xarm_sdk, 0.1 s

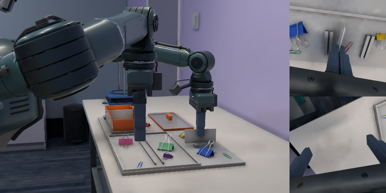R 394 -136 958, 0 0 -100, 0 100 0, 110. L 583 199 852, 1 1 -100, -7 100 1, 1. Base. Camera 377 -887 1157, 4 98 -18, 100 -4 0
right.set_servo_cartesian([393.6, -136.1, 958.1, 179.8, -0.1, -180.0])
right.set_gripper_position(850)
left.set_servo_cartesian([583.4, 198.8, 852.3, 179.4, 0.5, -176.0])
left.set_gripper_position(6)
base.move(0.0, 0.0, 0.0)

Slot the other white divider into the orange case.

right.set_servo_cartesian([393.4, -136.3, 958.3, 179.8, 0.0, -180.0])
left.set_servo_cartesian([581.9, 200.1, 882.3, 179.4, 0.5, -175.9])
left.set_gripper_position(0)
base.move(-0.1, 0.0, 0.0)
